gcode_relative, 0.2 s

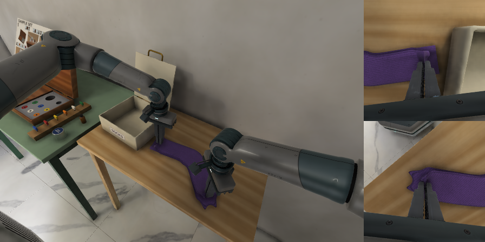R 508 -146 817, 0 0 -100, 66 75 0, 4. L 586 147 817, 0 0 -100, -22 98 0, 4. Base. Camera 193 -191 1405, 64 38 -67, 57 -82 8

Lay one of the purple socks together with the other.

T1 G91 G1 X-3.9 Y-3.4 Z-1.1 A0.0 B0.0 C0.0 S21.1
T2 G91 G1 X-1.3 Y4.6 Z-0.4 A0.0 B0.0 C0.0 S18.7
